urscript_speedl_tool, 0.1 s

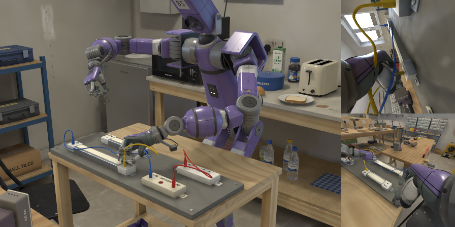R -301 505 1826, 41 88 -22, -46 0 -89, 12, tips 18 28 106, 17 66 108, 6 43 74, -10 40 66. L -175 627 1398, -47 47 -75, 86 3 -52, 0, tips 18 -36 106, 18 -56 108, 6 -45 63, -10 -43 56. Base. Camera 689, 0 31 95, 100 1 0

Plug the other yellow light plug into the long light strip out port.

speedl(in_tool([0.000, 0.000, 0.000, 0.00, 0.00, 0.00]), a=5) # right
rq_move(223) # right
set_thumb([0.000, 0.000, 0.000]) # right
set_index([0.000, 0.000, 0.000]) # right
set_middle([0.000, 0.000, 0.000]) # right
set_ring([0.000, 0.000, 0.000]) # right
speedl(in_tool([0.022, 0.018, 0.014, 0.00, 0.00, 0.00]), a=5) # left
rq_move(255) # left
set_thumb([0.000, 0.000, 0.000]) # left
set_index([0.000, 0.000, 0.000]) # left
set_middle([0.000, 0.000, 0.000]) # left
set_ring([0.000, 0.000, 0.000]) # left
set_base([0.000, 0.000, 0.00])
